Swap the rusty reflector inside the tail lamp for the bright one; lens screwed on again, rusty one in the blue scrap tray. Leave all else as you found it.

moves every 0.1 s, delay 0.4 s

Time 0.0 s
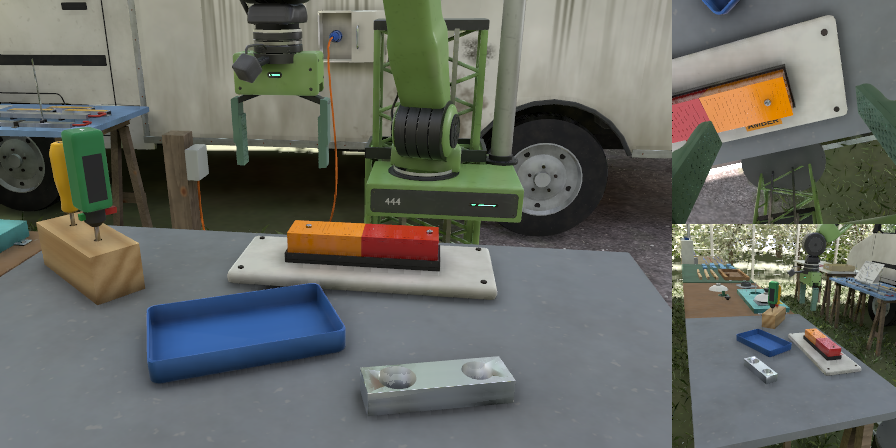C520 R481553451500600500401500515104e519418534

hold
B500497494
B500489479
B500480461
B501474449
B502474448
B502480459
B501490478
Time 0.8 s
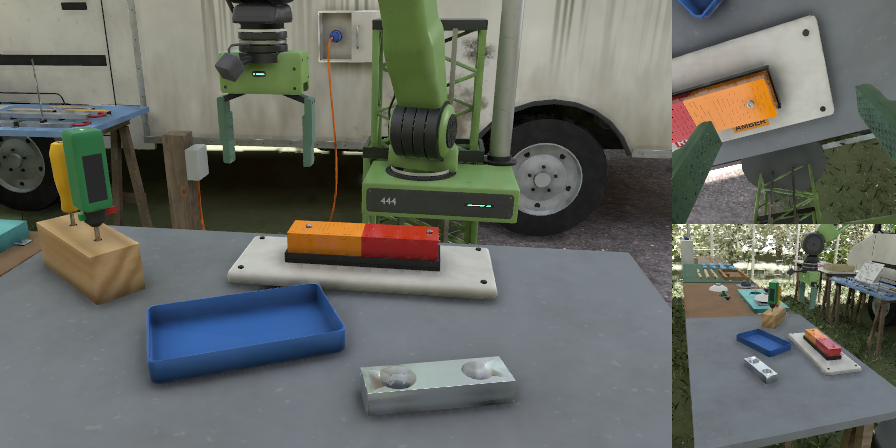C520 R472553455500600500402500519104e516418535

hold
hold
hold
hold
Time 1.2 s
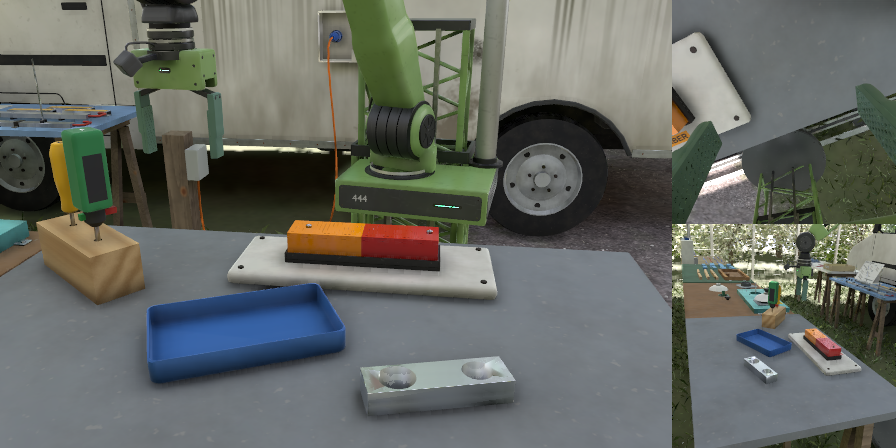C520 R440553469500600500405500532104e494418542

hold
R499499498500504500500
R499497496500508500500
R498495494500513500500
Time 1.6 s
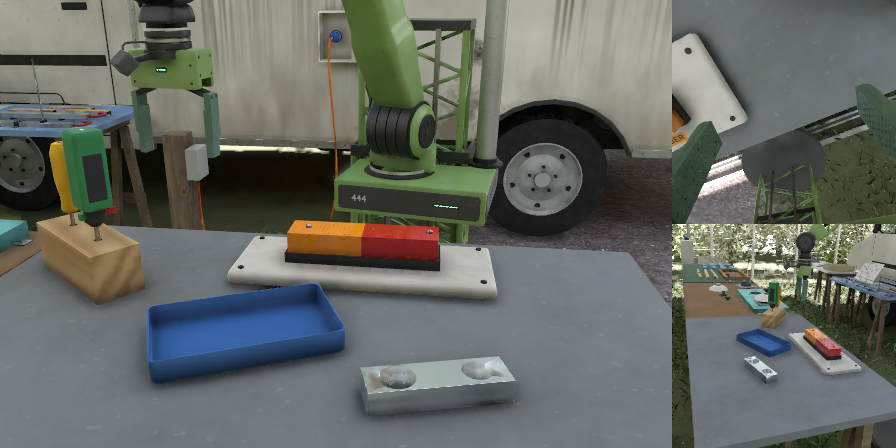C520 R441553468500600500405500532104e493418543

R498494492500517500500
R497493491500519500500
R497493491500520500500
R497493491500520500500
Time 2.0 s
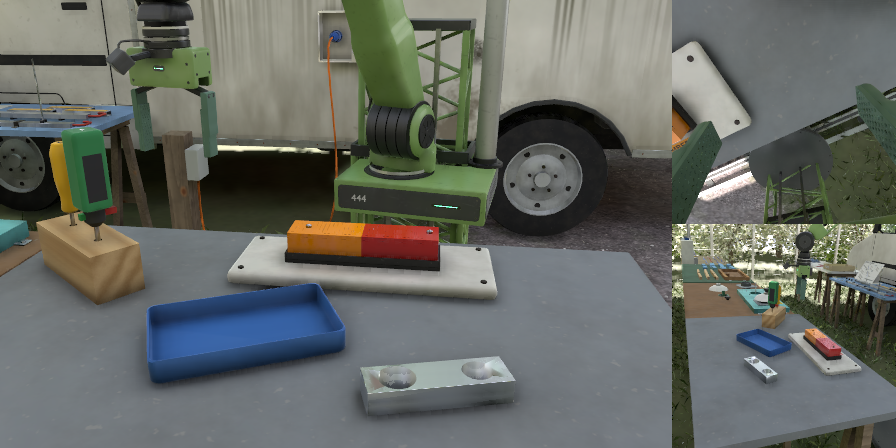C520 R441552468500600500407500537104e492418543

R497493491500520500500
R497493491500520500500
R497493491500519500500
R497494491500519500500
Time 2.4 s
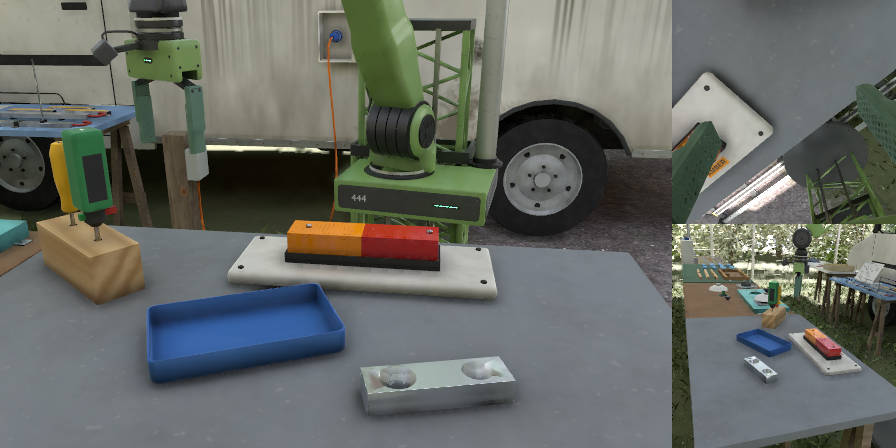C520 R439549464500600500423500564104e492418542

R497493490500520500500
R497493491500520500500
R497493491500519500500
R497493491500519500500
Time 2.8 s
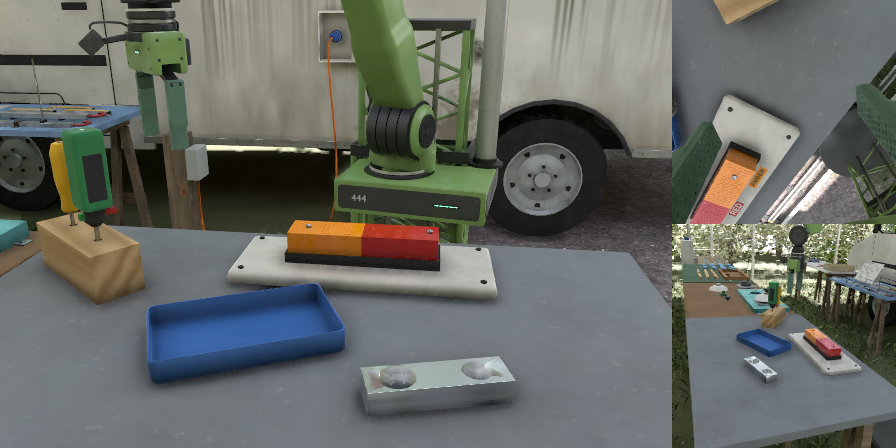C520 R438546460500600500444500583104e492419540

R498493491500520500500
R497494490500520500500
R497493491500519500500
R497493491500519500500
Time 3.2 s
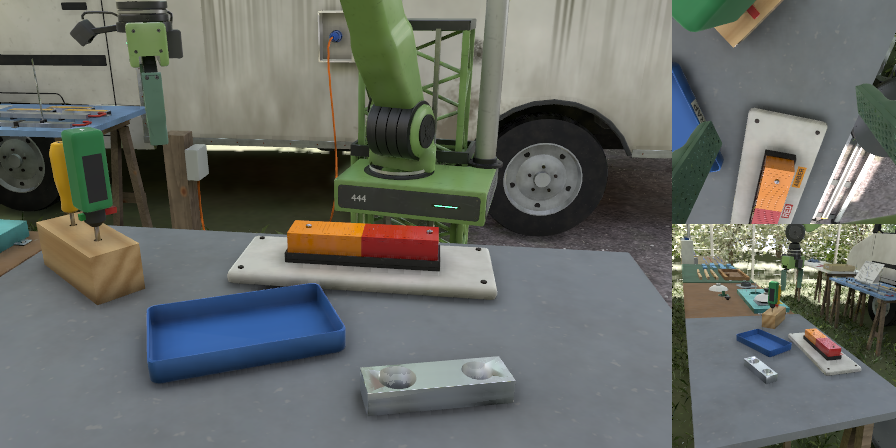C520 R437543456500600500471500596104e492420539

R498493491500519500500
R497493490499520501500
R497493490499520501500
R497493492500519500500
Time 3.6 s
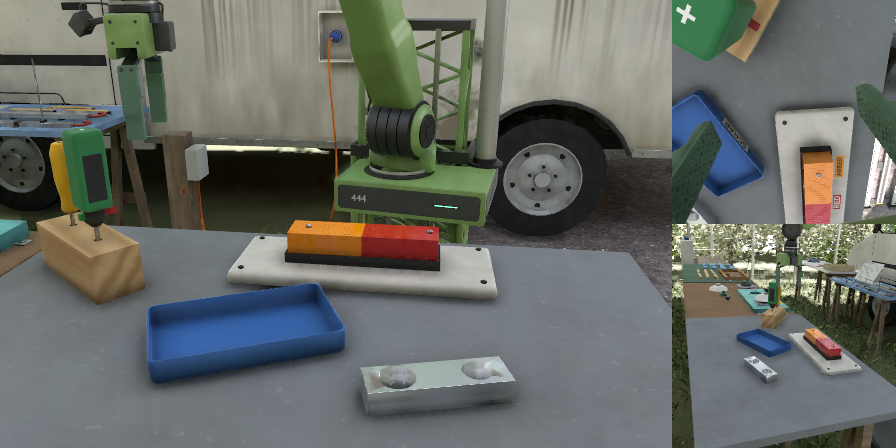C520 R436540452500600500500500600104e491421537

R497493491500519500500
R497493490500520500500
R497493491500520500500
R497494491500519500500
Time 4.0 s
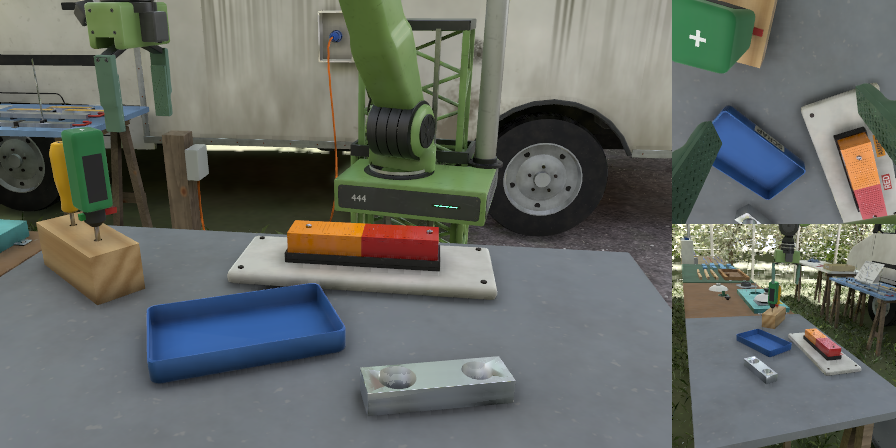C520 R435537448500600500529500596104e491422535

R497494492500518500500
R498494494500514500500
R498497496500509500500
R500498498500504500500
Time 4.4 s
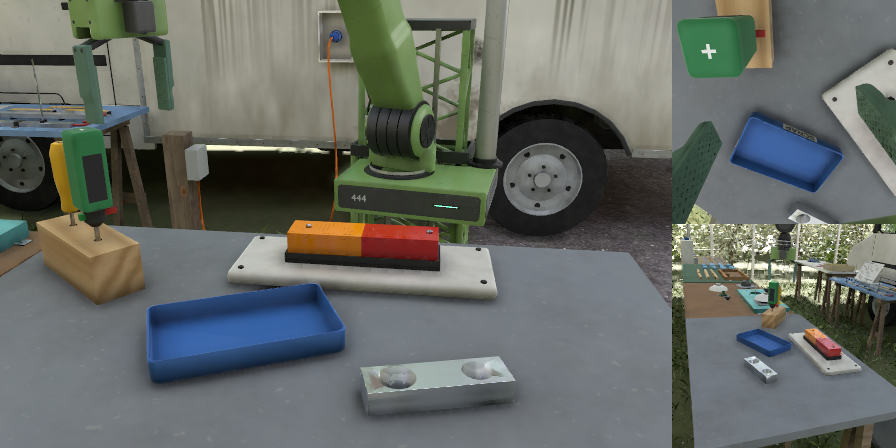C520 R433534444500600500552500585104e490423533

hold
R500500500
hold
R500500502499500500500
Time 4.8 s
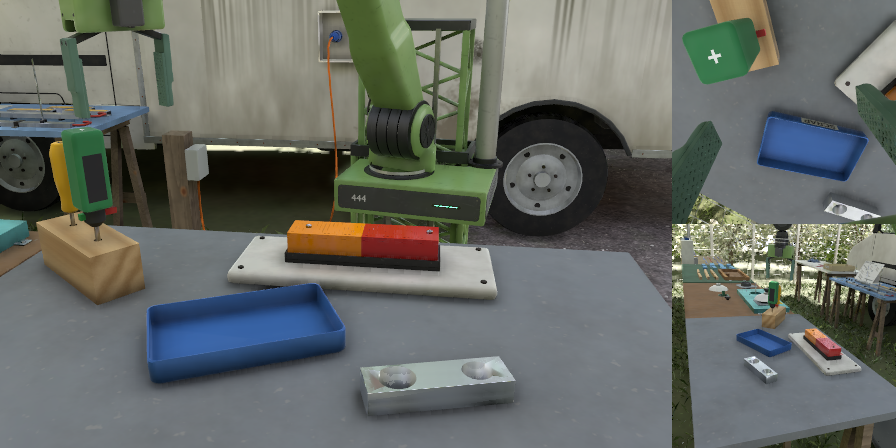C520 R433532442500600500569500572104e489424532

R502500512498501501500
R504499526497501503500
R507500540495500505500
R507506546494500506500
R506523538495500505500
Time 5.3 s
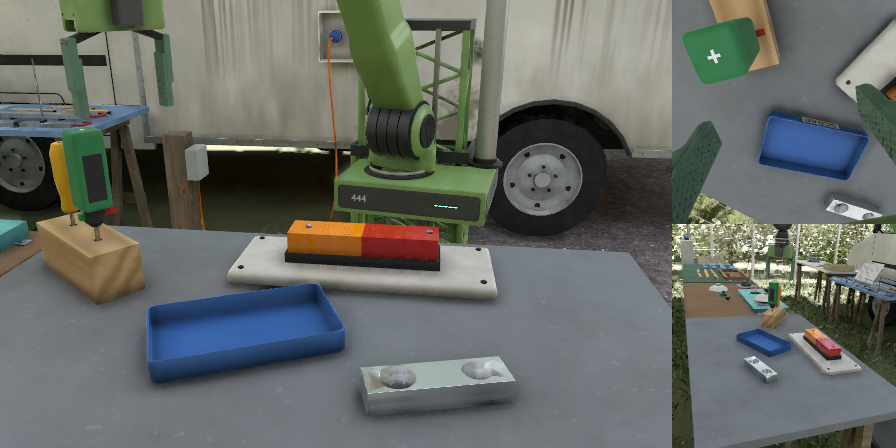C520 R433532442500600499570501572104e490424532

R502541522498500503500
R499554508
R498555501500500500500
R498555498
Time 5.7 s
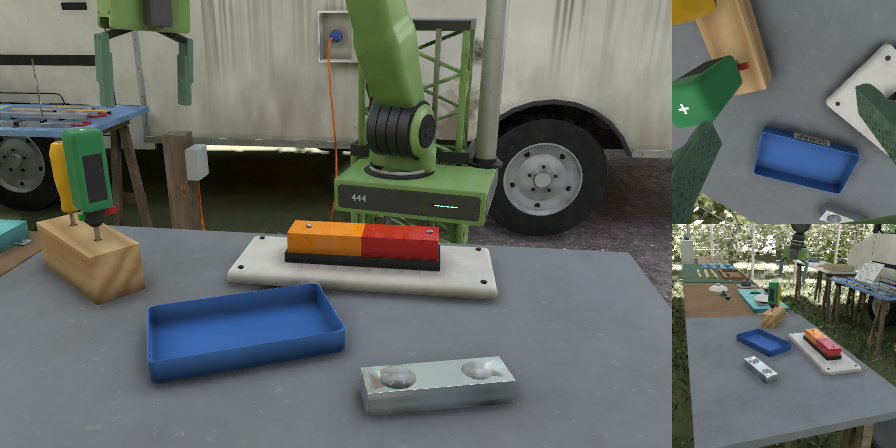C520 R435533457494600493570510571104e496416546

R498554497
R496542496
R494528494
R493514494
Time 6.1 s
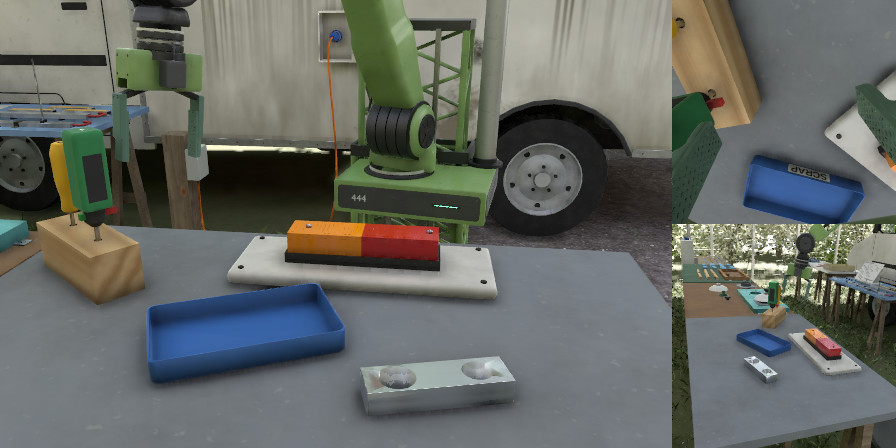C520 R435553462491599491570513570104e492418542

R494505493
R494500494
R494499494
hold
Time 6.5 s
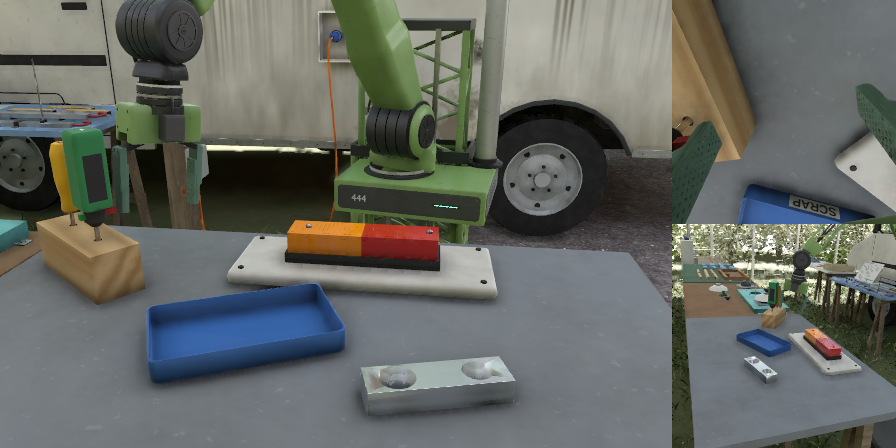C520 R433572460491599491570513570104e485425532

hold
hold
hold
R508494504
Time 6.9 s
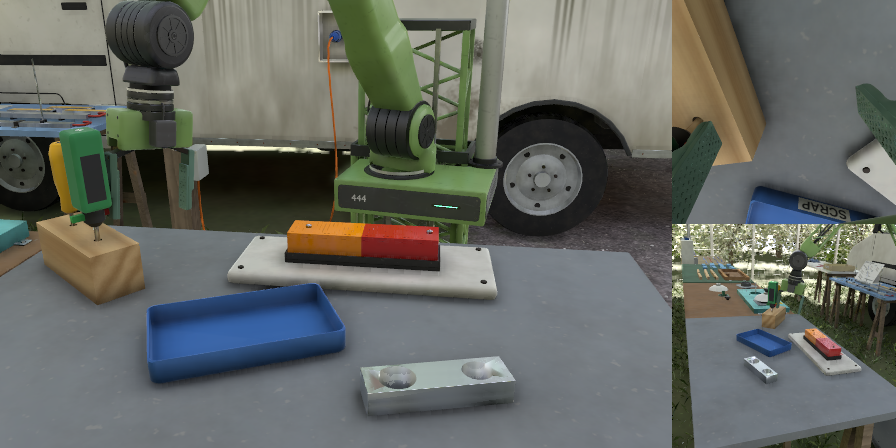C520 R430573458491599491570513570104e483427530

R517487505
R523477495
R522473479
R507477467502500498500
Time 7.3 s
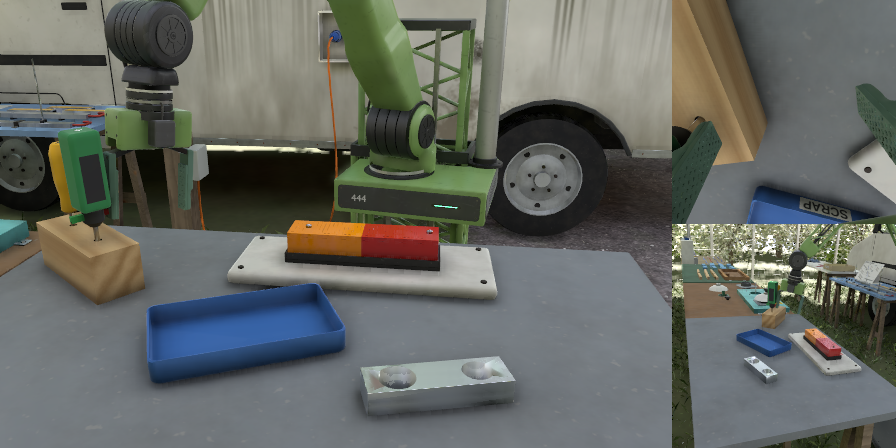C520 R431572458491599491570513570104e483427530

R490485463504500496500
R473496462505500495500
R468499466505500495468
R471501473504500496500
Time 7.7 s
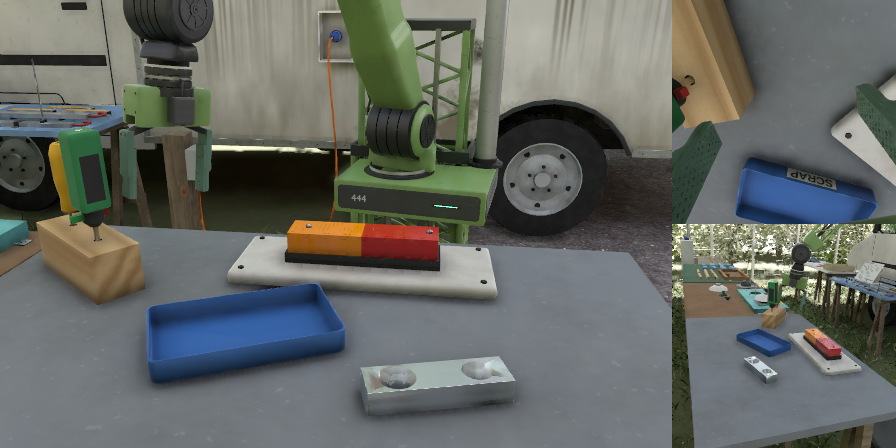C520 R439563453491599491570513571104e490423533

R479502480502500497500
R489500490
hold
R500499500500500500500
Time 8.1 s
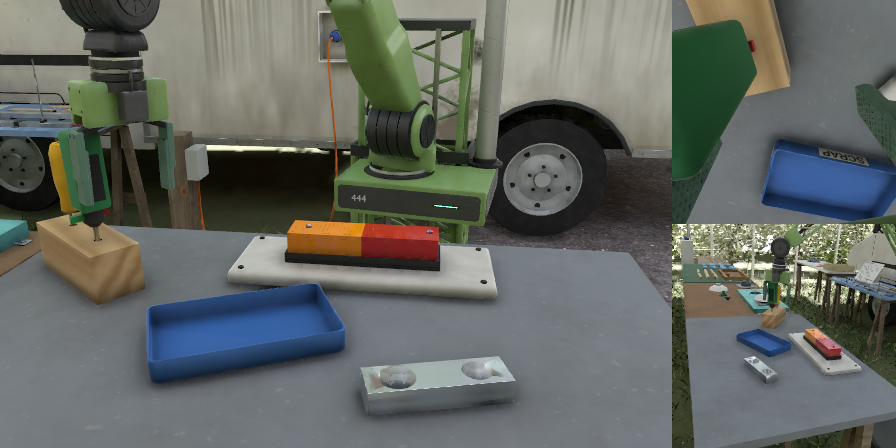C520 R429560438498600498570503571100e483432522

hold
hold
hold
hold
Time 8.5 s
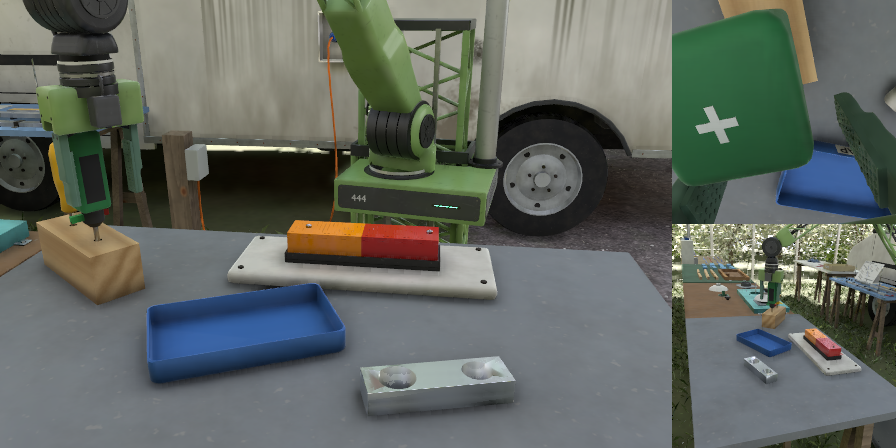C520 R425560434500600499570500571072e478437517

hold
R493501507
R485502515
R481503519
R482504519
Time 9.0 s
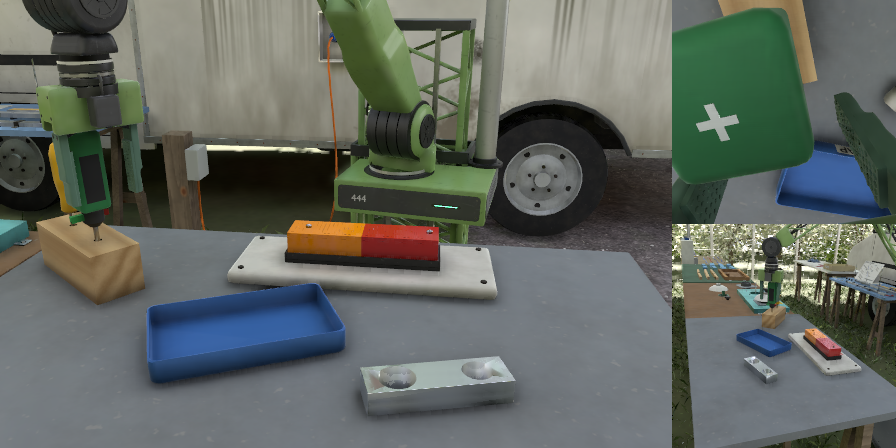C520 R425560434500600500570500571072e478437517

R487504513
R493503507
R498502502
hold
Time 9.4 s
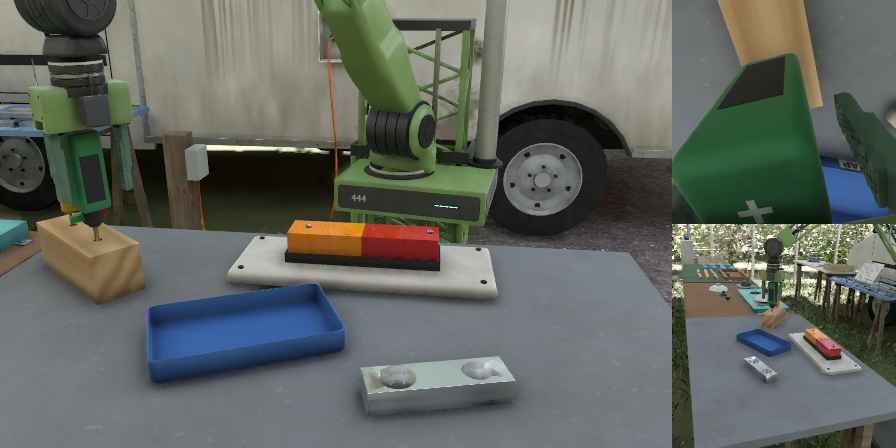C520 R419561440500600500570500571072e476436520

R500500500500500500460
R500500500500500500460
R500500500500500500460
R500500500500500500460
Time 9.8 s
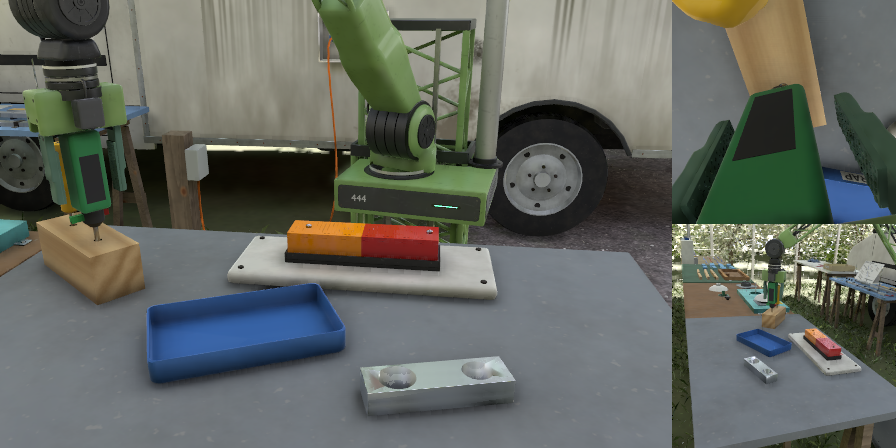C520 R416562443500600500570500571072e473436521

R500500500500500500460
R500500500500500500490
R500500500500500500490
R500500500500500500490
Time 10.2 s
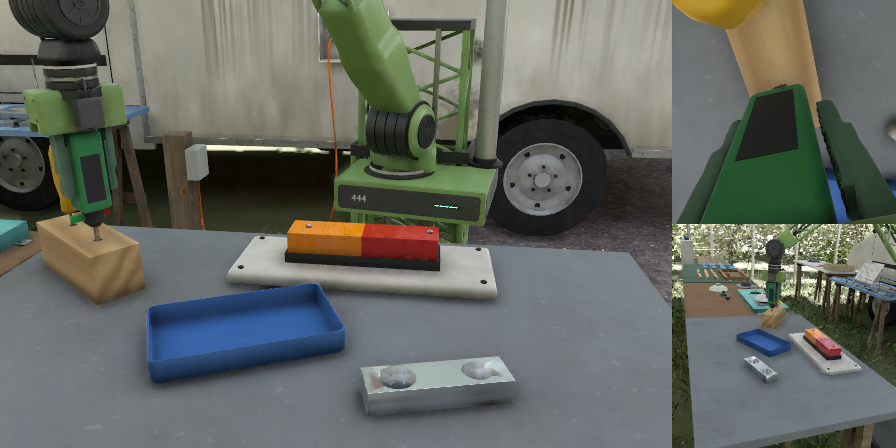C520 R416562443500600500570500571042e473436521

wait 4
R500491500
R500482500
R500473500
R500470500
R500469500
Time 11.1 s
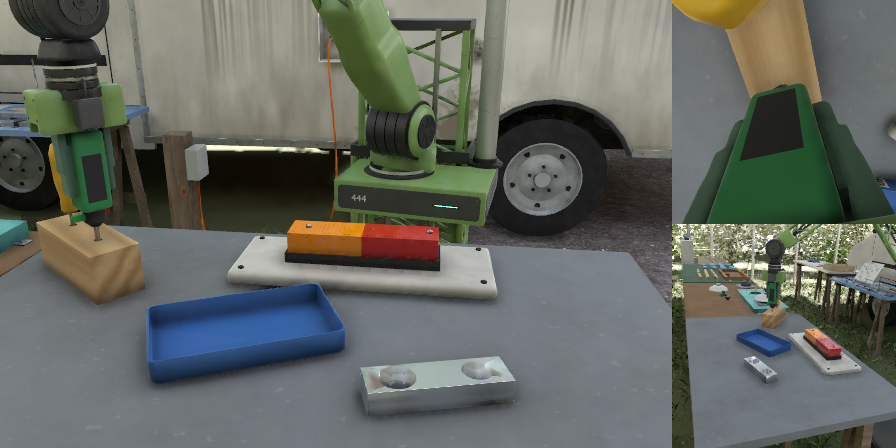C520 R416562443500600500570500571041e473436521

R503470501
R520475503
R538481507
R550487509
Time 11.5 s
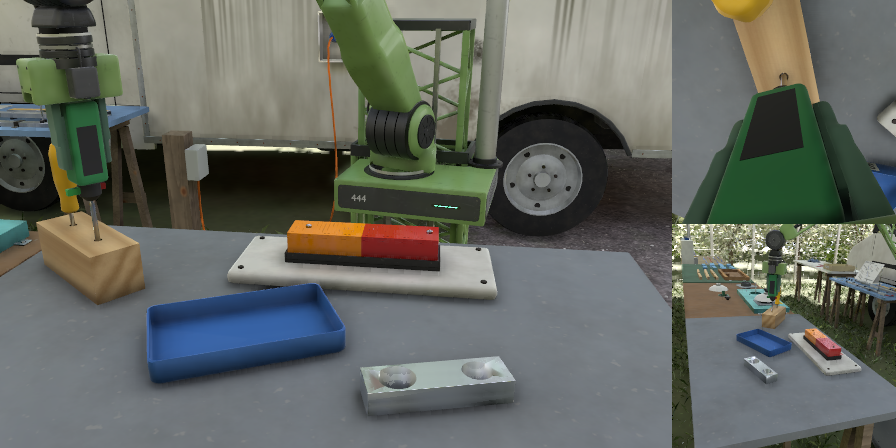C520 R416553443500600500570500571041e476433524

R553493510
R553497510
R553497510
R554498510
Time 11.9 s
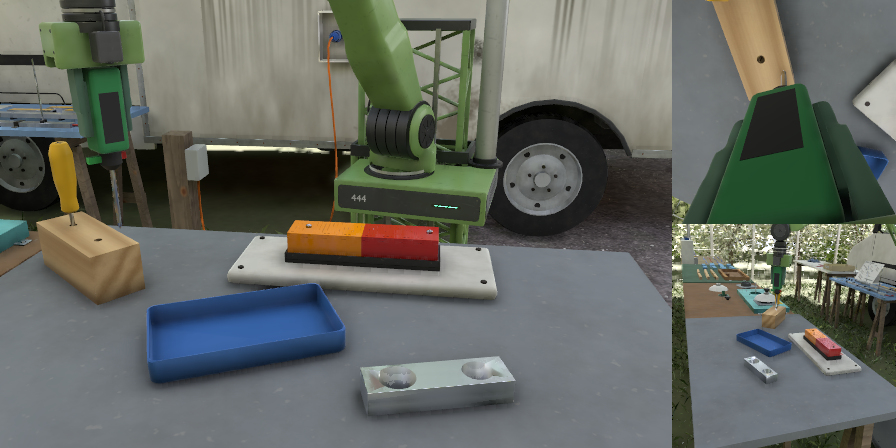C520 R427542445500600499570500571041e483427530

R554498510
R554498510
R553498510
R553498510499500499500
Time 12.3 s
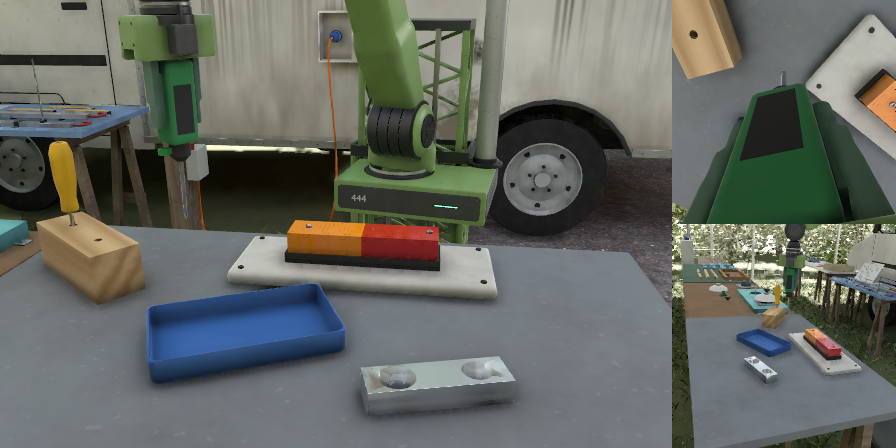C520 R449541449500600499570501571041e496420536

R552499510
R543498508
R532499506
R516499503
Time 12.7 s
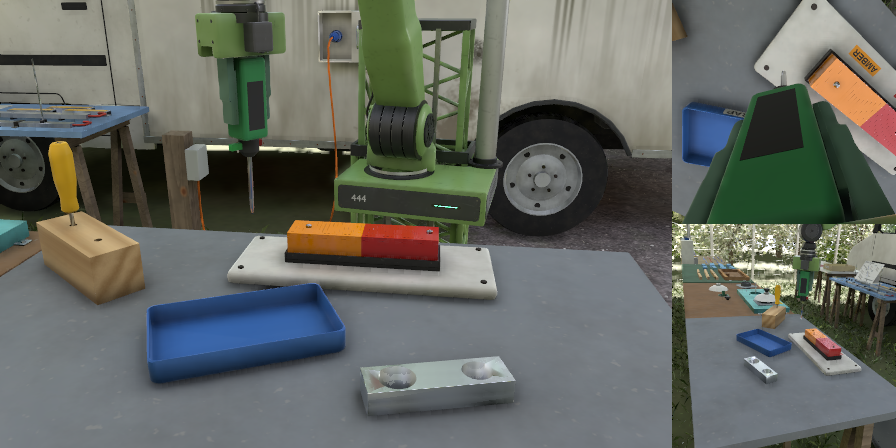C520 R469541453500600500570500571041e508414542

R506499501
hold
hold
R499509501
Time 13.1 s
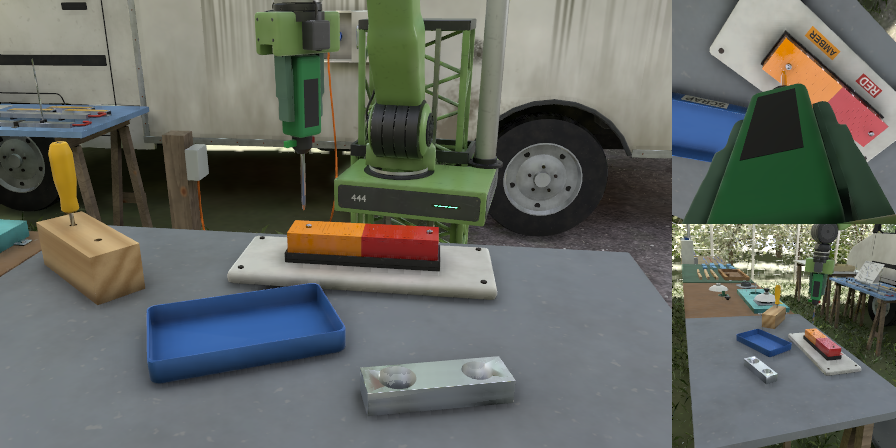C520 R489540457500600499570501571041e517411548

R499518501
R500518500
R500510500
R500507501
